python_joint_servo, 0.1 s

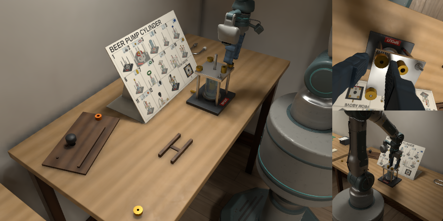R joints -3 -5 135 11 48 -11, 355 50 181, 4 14 -99, -12 98 13, 32. Torso joints 125. Base. Camera -100 908 695, 52 -58 -62, -75 -66 0
arm.servo_j([-0.047, -0.092, 2.365, 0.189, 0.830, -0.199])
arm.gripper.move(0.032)
torso.move(0.125)
base.move(0.000, 0.000, 0.000)

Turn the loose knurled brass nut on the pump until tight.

arm.servo_j([-0.038, -0.126, 2.406, 0.204, 0.734, -0.232])
